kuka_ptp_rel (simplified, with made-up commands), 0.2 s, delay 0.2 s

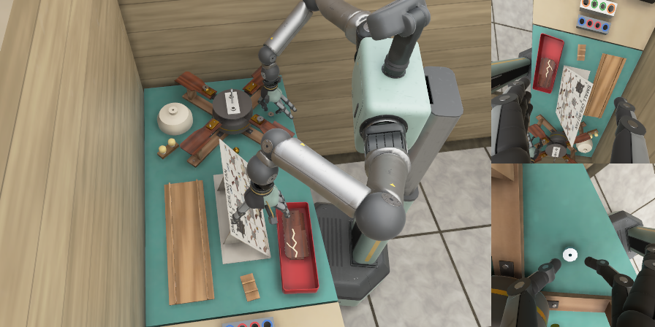R joints 78 61 -116 104 -58 -11 -32, 398 -354 48, -7 2 -100, -95 30 7, 36, tips 0 -28 145, 23 103 129, 0 26 146, -23 103 129. L joints 163 59 -147 121 -84 31 -23, 407 381 442, 0 0 -100, 94 35 0, 126, tips 0 76 145, 23 -74 147, 0 -74 147, -23 -74 147. Torso joints 860. Base. Camera 393 962 1565, 5 -55 -83, -100 -9 0

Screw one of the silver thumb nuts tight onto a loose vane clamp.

R: PTP_REL {A1 -1.45, A2 -0.91, A3 -0.17, A4 -2.02, A5 1.54, A6 0.03, A7 -1.06}
R: GRIP(35.5)
